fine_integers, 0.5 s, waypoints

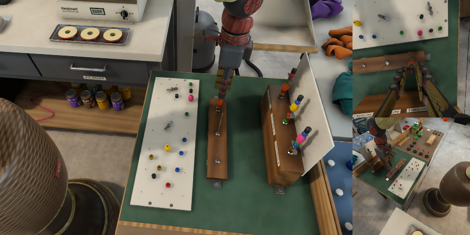R 721 91 119, 0 0 -100, 35 94 0, 22. Camera 514 -365 665, 9 57 -82, 99 -16 -1
72061,9113,11875,-5512,-30924,6,2159

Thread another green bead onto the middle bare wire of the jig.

68318,11613,11712,-5513,-30938,-14,2162
